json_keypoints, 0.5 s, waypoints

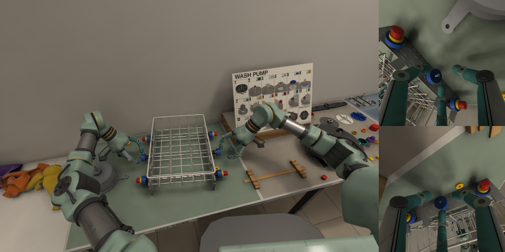R 545 -16 923, -6 55 -84, -61 64 47, 48, tips 0 -33 147, 27 16 146, -27 16 147. L 549 403 914, -8 -49 -87, 12 86 -49, 49, tips 0 32 146, 28 -16 146, -28 -16 147. Base. Camera 42 176 1571, 72 -3 -69, -6 -100 -2
{"right": {"points": [552.9, -81.8, 1023.0, 565.9, -38.1, 906.9, 524.5, 5.4, 938.5], "thumb": [0.0, -32.6, 146.7], "index": [27.2, 16.3, 146.4], "middle": [-26.9, 16.4, 146.5]}, "left": {"points": [557.7, 461.9, 1018.1, 552.8, 432.9, 896.8, 544.4, 373.5, 930.9], "thumb": [0.0, 32.3, 146.4], "index": [28.2, -16.4, 146.4], "middle": [-28.2, -16.3, 146.5]}, "base": [0.0, 0.0, 0.000]}

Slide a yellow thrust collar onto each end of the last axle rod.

{"right": {"points": [534.7, -52.3, 1049.1, 577.7, -34.4, 933.2, 508.8, -35.3, 928.1], "thumb": [0.0, -32.7, 146.7], "index": [27.7, 16.2, 146.6], "middle": [-27.9, 16.4, 146.3]}, "left": {"points": [582.3, 415.3, 1041.7, 600.7, 441.9, 921.1, 557.9, 387.5, 922.4], "thumb": [0.0, 31.8, 146.6], "index": [28.1, -15.7, 146.5], "middle": [-28.4, -16.7, 146.4]}}
